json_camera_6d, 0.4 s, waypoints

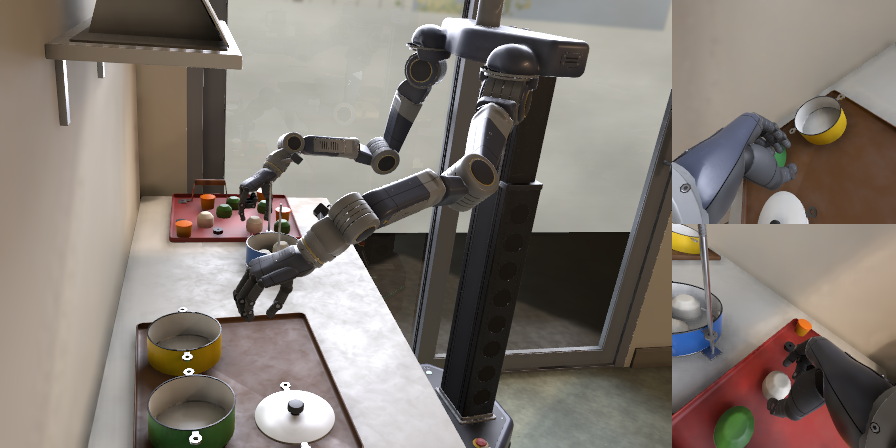R -231 -22 1768, -4 99 12, -87 3 -49, 36, tips 15 11 124, 15 81 125, 6 43 74, -10 40 66, -21 38 59. L -135 150 1102, -27 89 37, 94 16 30, 24, tips 15 -27 124, 21 -66 125, 4 -66 125, -13 -67 121, -28 -69 109. Base. Camera 706, 9 -92 -37
{"right": {"position": [-0.231, -0.022, 1.768], "rotation": [0.492, 0.127, -0.861, -0.870, 0.027, -0.493], "gripper": 0.036, "thumb": [0.015, 0.011, 0.124], "index": [0.015, 0.081, 0.125], "middle": [0.006, 0.043, 0.074], "ring": [-0.010, 0.040, 0.066], "little": [-0.021, 0.038, 0.059]}, "left": {"position": [-0.135, 0.150, 1.102], "rotation": [-0.208, -0.428, 0.880, 0.942, 0.156, 0.299], "gripper": 0.024, "thumb": [0.015, -0.027, 0.124], "index": [0.021, -0.066, 0.125], "middle": [0.004, -0.066, 0.125], "ring": [-0.013, -0.067, 0.121], "little": [-0.028, -0.069, 0.109]}, "base": [0.000, 0.000, 0.000]}

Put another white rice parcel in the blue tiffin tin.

{"right": {"position": [-0.232, -0.007, 1.774], "rotation": [0.482, 0.133, -0.866, -0.874, 0.017, -0.485], "gripper": 0.011, "thumb": [0.015, 0.021, 0.125], "index": [0.015, 0.072, 0.125], "middle": [0.006, 0.043, 0.073], "ring": [-0.010, 0.040, 0.065], "little": [-0.021, 0.039, 0.059]}, "left": {"position": [-0.135, 0.151, 1.101], "rotation": [-0.208, -0.428, 0.880, 0.942, 0.156, 0.298], "gripper": 0.025, "thumb": [0.015, -0.027, 0.124], "index": [0.021, -0.067, 0.126], "middle": [0.004, -0.066, 0.125], "ring": [-0.013, -0.067, 0.121], "little": [-0.028, -0.070, 0.109]}, "base": [0.000, 0.000, 0.000]}
